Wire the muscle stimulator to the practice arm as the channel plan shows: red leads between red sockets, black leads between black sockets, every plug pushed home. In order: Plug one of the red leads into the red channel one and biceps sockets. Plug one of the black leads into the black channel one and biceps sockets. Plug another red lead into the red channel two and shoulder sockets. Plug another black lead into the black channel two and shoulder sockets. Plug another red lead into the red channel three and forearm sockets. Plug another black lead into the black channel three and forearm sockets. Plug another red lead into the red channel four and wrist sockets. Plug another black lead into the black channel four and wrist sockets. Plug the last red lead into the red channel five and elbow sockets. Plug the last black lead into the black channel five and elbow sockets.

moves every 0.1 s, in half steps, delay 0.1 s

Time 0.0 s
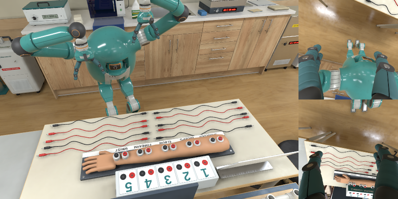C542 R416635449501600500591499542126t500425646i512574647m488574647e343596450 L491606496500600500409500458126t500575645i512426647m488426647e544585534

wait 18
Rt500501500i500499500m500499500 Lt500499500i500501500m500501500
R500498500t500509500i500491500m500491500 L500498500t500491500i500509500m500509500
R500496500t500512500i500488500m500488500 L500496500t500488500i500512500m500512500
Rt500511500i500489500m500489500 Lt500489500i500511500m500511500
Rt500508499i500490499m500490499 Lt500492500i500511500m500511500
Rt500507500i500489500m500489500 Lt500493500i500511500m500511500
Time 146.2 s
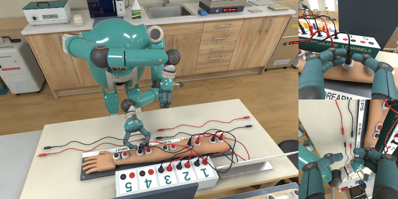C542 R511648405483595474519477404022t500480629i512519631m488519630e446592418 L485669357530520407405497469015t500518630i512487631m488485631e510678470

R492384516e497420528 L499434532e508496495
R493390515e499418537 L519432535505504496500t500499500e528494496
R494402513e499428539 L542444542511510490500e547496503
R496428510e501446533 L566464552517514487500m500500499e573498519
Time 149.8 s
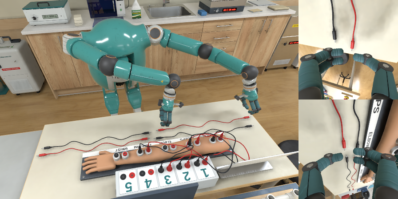C542 R513679400482595474518477404022t500480629i512519631m488519630e451606422 L634679420526595482483523596021t500519630i512482630m488482630e581628495

R501528498 L500528500
R500546500 L497546501502500501500
R501552498 L498552499
R502548501500498500500 L500548500500498500500
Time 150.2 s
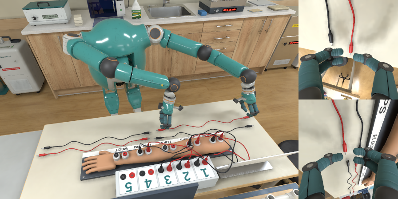C542 R513686400481595475517478404022t500480629i512519631m488519630e452610422 L634685420526595482483522596021t500519630i512482630m488482630e580630495

R502538501 L499538502
R502526501 L499524502
R500516500e504504505 L499516502
R500506500
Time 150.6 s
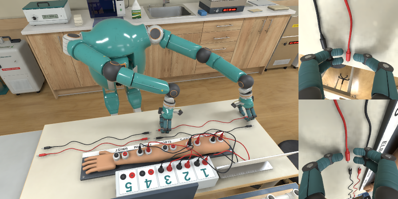C542 R514694400482595474518478404022t500480629i512519631m488519630e453616425 L634693420526595482482523596021t500519630i512482630m488482630e579634494

hold
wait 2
R500502500 L500502500
R498506499 L501506498
R498506499t500506500i500495500m500495500 L501508498t500495500i500505500m500505500
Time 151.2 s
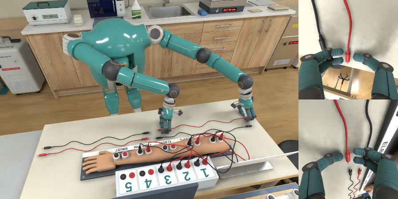C542 R514694400482595474518478404022t500480629i512519631m488519630e454616425 L634693420526595482482523596021t500519630i512482630m488482630e579634494

Rt500505501
Ri500495500m500495500
Rt500503500i500495500m500495500 Lt500497500i500505500m500505500
Rt500503500i500495500m500495500 Lt500497500i500505500m500505500
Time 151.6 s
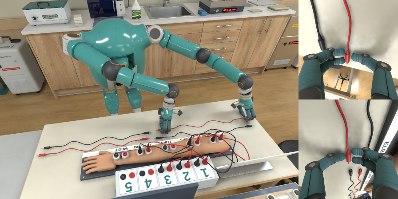C542 R513695401482595475518478404013t500484629i512514631m488514630e453616425 L634694421526595483482522596012t500515629i512486630m488486630e579635494

Rt500503500i500495500m500495500 Li500505500m500505500
Rt500503500i500495500m500495500 Lt500497501i500505500m500505500
Rt500499500i500495500m500499500 Lt500502501i500505500m500499500
R499506497t500502499i500498499m500498499 L501508498t500498499i500502499m500503498
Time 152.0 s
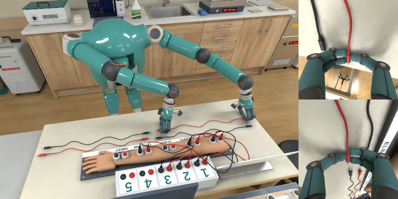C542 R513695400482595475518478404005t500487629i512509631m488510631e453616425 L634694420526595483482522596006t500513629i512491631m488490631e579635494

Rt500508495i500493496m500492496 Lt500491495i500507496m500508496
R499508497t500514492i500490493m500488493 Lt500493497i500505497m500507497
Rt500516491i500488493m500486492 L501510498t500493497i500505497
Lt500493496m500508496
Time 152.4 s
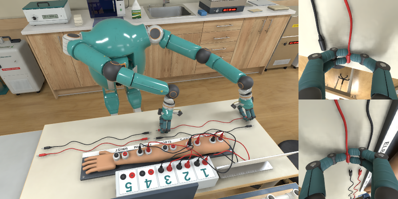C542 R513695400482595474518478404004t500487629i512507630m488510631e453616425 L634694420526595482482523596005t500513629i512492630m488489631e578635493

R499508497t500515490 Lt500492496i500506497
R499510497t500516490i500488493 Lm500509496
L501512498
Lt500491495i500507496
Lt500490495m500510495
hold
Lt500489494i500508495
Lm500511494
R499504497 L501508498
R499496497 L501500498t500488493i500509495m500512494
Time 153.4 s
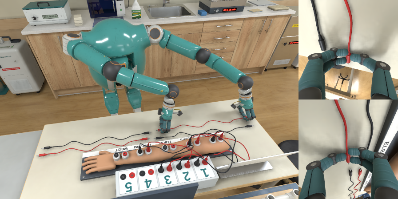C542 R513695400482595474518478404004t500488629i512507630m488510631e453617425 L634694420526595482482523596005t500512629i512492630m488489631e578635493

R499480497501500498500 L498482499
R500456496500500496500 L495458497499498502500t500487492i500510494m500513493
R498432492499502490500t500516489m500484491 L484434495494496506500
R495416485500502484500t500513491i500490494m500487493 L470420488490492513500t500485490i500511493m500514492
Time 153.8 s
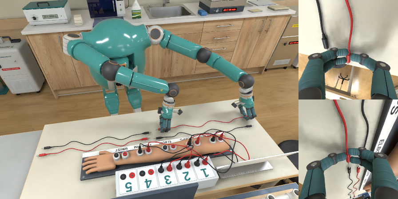C542 R513690400483595475518478404004t500488630i512507631m488510631e452613422 L634690420526595482482523596004t500512629i512492630m488490631e579633494

R490404478502502478500t500512493i500491495m500488494e446428451 L460410485485488517500
R489398472503504472500e434426450 L451404480482486522500
R489392468503504469500t500513492i500490494m500487493 L447404479480484525500
R489394468503504469500 L445402476480484525500
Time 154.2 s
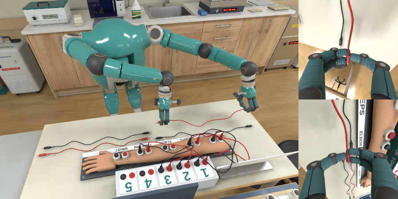C542 R512670395498597475512476404004t500488630i512507631m488510632e440598412 L625671417516595474471530591004t500512629i512492630m488489631e582627498

R489398465504504467500 L445404476480484525500
R486408461505504465500 L443408475480484525500
R484428450504504463500e419480472 L435422472478484524500
R482454437503504457500e410500471 L424444470478482524500
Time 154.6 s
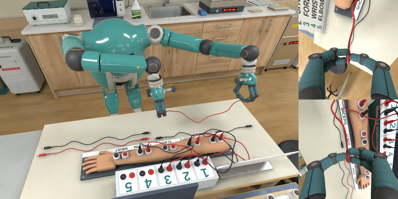C542 R510648388521595477503476403003t500488630i512507631m488510632e423589404 L613650411503592461455536581004t500512629i512492630m488489631e582623498

R478478425503506453500 L413468466479482527500
R475494419505506449500t500514490 L403486459476482528500e496532510
R475502414505506447500t500515490i500489493m500486492 L395498457476482528500
R476506413505506447500 L392502458475482529500
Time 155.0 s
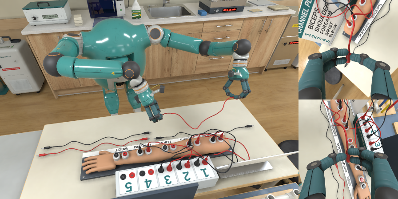C542 R507641372551583478491480402003t500488630i512507631m488510632e403593398 L594641403493584446438539568004t500512629i512492630m488489631e582626500

R476506413503506448500t500516489i500488492m500485491 L394504459475482529500
R478506414502506447500t500517488i500487492m500484491 L394504459475480529500
R478512416502506447500 L392502458475480529500
R478524416502506450500 L392502458476482528500
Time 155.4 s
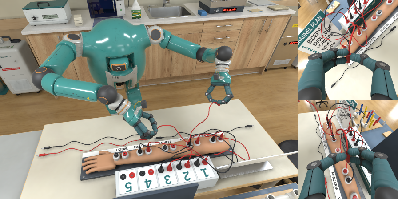C542 R503641354578558478481489403003t500488630i512507631m488510632e388609396 L571642394486570430422535551004t500512629i512492630m488489631e579638500

R481540423503504457500 L393504456476482528500
R484560430501504463500 L393504456475482529500
R487568445501504472500 L392504458475482529500
R491564462500502481500 L390504458478482529500
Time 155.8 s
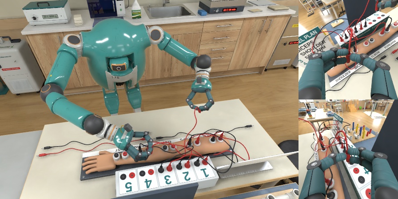C542 R499648337592531476475499403003t500488630i512507631m488510632e388632400 L548642384483553417410525534004t500512629i512492630m488489631e571651495

R495544478499502490500 L391502457479482527500t500484489i500512492m500515491
R500526493 L393500456478482524500
R501510498498500499500 L397500458479484522500
R500504500 L404500462481486519500
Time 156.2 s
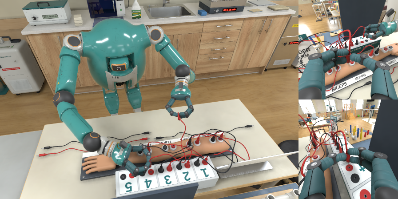C542 R497658331594523474473502404003t500488630i512507631m488510632e394642404 L524642374486535407402511519004t500512629i512492630m488489631e554666485

L418502469486488515500
L439506477491492511500
L464510485493496507500
L485512493e486510503
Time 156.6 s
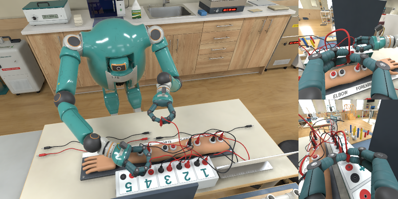C542 R497659331594522475474501404003t500488630i512507631m488510632e395643404 L507641367490524403401501510004t500512629i512492630m488489631e535675478

L497510498e500504504
Le503500502
L502502501
hold
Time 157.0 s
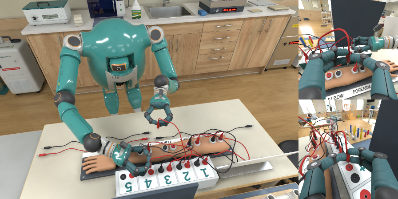C542 R497659331594522475474501404003t500488630i512507631m488510632e395643404 L505643366491522403400499510004t500512629i512492630m488489631e533677478

hold
hold
R500506500
R503512499
R504520498
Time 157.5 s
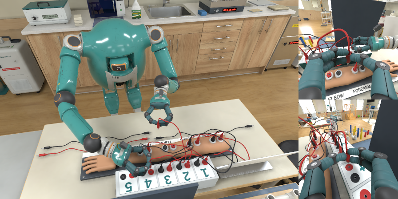C542 R497660331594522475474501404003t500488630i512507631m488510632e395643404 L505643366490522403400499510004t500512629i512492630m488489631e533677478

R504524498501500503500
R503524499
R503518499
R503518499
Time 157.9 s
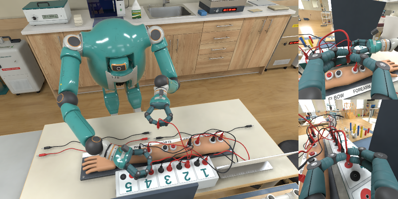C542 R498664331594524475474501404003t500488630i512507631m488510632e398644405 L505643366491522403400499510004t500512629i512492630m488489631e533677478

R501516498
R500514500
R500516500
hold
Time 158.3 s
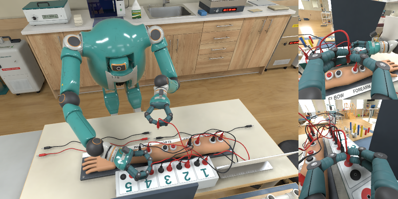C542 R498666330594523475474501404003t500488630i512507631m488510632e399645405 L505643367491522403400499510004t500512629i512492630m488489631e533677478

hold
hold
R500512500t500521484i500484488m500480487
R500516500t500522483i500483488
R498524499i500483487m500479486
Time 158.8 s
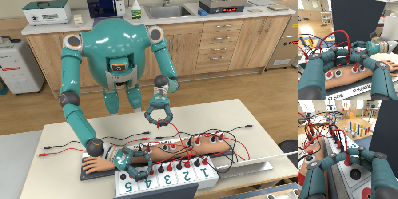C542 R498667330594523475474501404003t500488630i512507631m488510632e400646406 L505643367491522403400499510004t500512629i512492630m488489631e533677478

R498530499
R498536499
R500534500
R500534500
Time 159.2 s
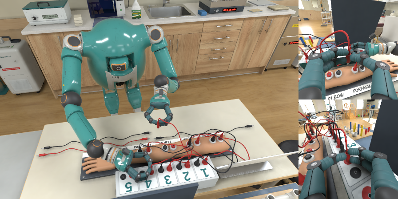C542 R498669330594522475474501404003t500488630i512507631m488510632e401647406 L505643367491522403400499510004t500512629i512492630m488489631e533677478

hold
hold
hold
hold
R500526500501500503500
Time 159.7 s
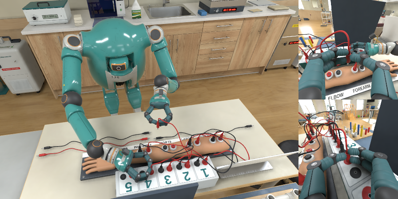C542 R498669330594522475474501404003t500488630i512507631m488510632e402647406 L505643367491522403400499510004t500512629i512492630m488489631e533677479

R500516500
R500508500500500500500
R500500500 L502498497500498500500
R502498501
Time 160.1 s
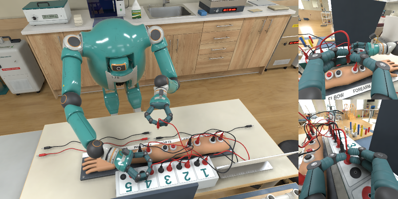C542 R498669330594522475474502404003t500488630i512507631m488510632e401647406 L505643367491522403400499509004t500512629i512492630m488489631e533677478

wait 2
Rt500521484i500484489m500481488
Ri500483488m500480487
Rt500515489i500490492m500487491
Rt500503496i500502497m500499496
Rt500493500i500511499m500508498
